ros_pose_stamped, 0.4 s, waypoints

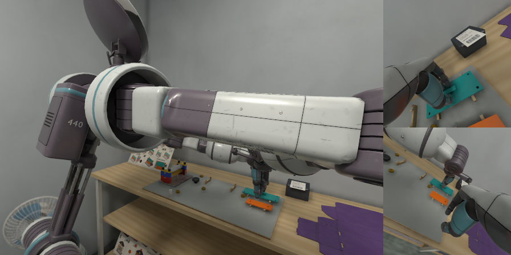R 528 -355 176, 0 0 -100, 99 16 0, 12, tips 21 36 153, 23 81 155, 9 54 93. L 814 -255 52, 0 0 -100, -99 -17 0, 24, tips 21 -36 153, 30 -80 154, 6 -81 154. Camera -242 -659 550, 73 67 -14, 68 -73 4
right_pose: {position: {x: 0.5277, y: -0.3545, z: 0.1762}, orientation: {x: -0.647, y: -0.762, z: 0.000, w: 0.002}}
right_gripper: {position: 0.0116}
right_thumb: {thumb_x: 0.0212, thumb_y: 0.0355, thumb_z: 0.1528}
right_index: {index_x: 0.0233, index_y: 0.0807, index_z: 0.1550}
right_middle: {middle_x: 0.0089, middle_y: 0.0543, middle_z: 0.0927}
left_pose: {position: {x: 0.8139, y: -0.2555, z: 0.0522}, orientation: {x: -0.765, y: 0.644, z: 0.000, w: 0.000}}
left_gripper: {position: 0.0240}
left_thumb: {thumb_x: 0.0210, thumb_y: -0.0360, thumb_z: 0.1530}
left_index: {index_x: 0.0297, index_y: -0.0800, index_z: 0.1545}
left_middle: {middle_x: 0.0058, middle_y: -0.0807, middle_z: 0.1540}

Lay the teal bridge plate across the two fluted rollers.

right_pose: {position: {x: 0.5276, y: -0.3545, z: 0.1761}, orientation: {x: -0.647, y: -0.762, z: 0.000, w: 0.002}}
right_gripper: {position: 0.0113}
right_thumb: {thumb_x: 0.0211, thumb_y: 0.0355, thumb_z: 0.1528}
right_index: {index_x: 0.0233, index_y: 0.0815, index_z: 0.1549}
right_middle: {middle_x: 0.0089, middle_y: 0.0544, middle_z: 0.0928}
left_pose: {position: {x: 0.8140, y: -0.2557, z: 0.0472}, orientation: {x: -0.765, y: 0.644, z: 0.000, w: 0.000}}
left_gripper: {position: 0.0242}
left_thumb: {thumb_x: 0.0209, thumb_y: -0.0359, thumb_z: 0.1531}
left_index: {index_x: 0.0296, index_y: -0.0802, index_z: 0.1545}
left_middle: {middle_x: 0.0058, middle_y: -0.0808, middle_z: 0.1540}
